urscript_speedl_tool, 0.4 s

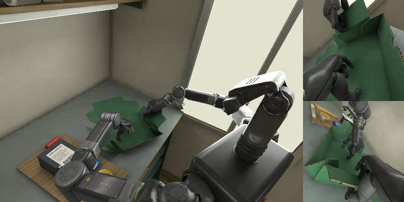R 96 699 797, -18 98 -1, -93 -18 -31, 24, tips 18 22 104, 16 77 107, 6 44 74, -10 42 66, -21 38 60. L -43 757 700, 0 100 2, -48 2 -88, 41, tips 11 -11 119, 15 -90 122, 6 -44 75, -10 -40 66, -21 -39 60. Base. Camera 1621, 8 58 81, 99 -14 0

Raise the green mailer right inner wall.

speedl(in_tool([-0.032, -0.066, -0.102, -0.03, 0.00, 0.02]), a=5) # right
rq_move(180) # right
set_thumb([-0.003, -0.008, 0.003]) # right
set_index([0.000, 0.000, 0.000]) # right
set_middle([0.000, 0.000, 0.000]) # right
set_ring([0.000, -0.003, -0.002]) # right
set_little([0.000, 0.003, -0.002]) # right
speedl(in_tool([0.001, -0.002, 0.000, 0.00, 0.00, 0.00]), a=5) # left
rq_move(147) # left
set_thumb([0.000, 0.000, 0.000]) # left
set_index([0.000, 0.005, -0.001]) # left
set_middle([0.000, 0.000, 0.000]) # left
set_ring([0.000, 0.000, 0.000]) # left
set_little([0.000, 0.000, 0.000]) # left
set_base([0.000, 0.000, -0.002])
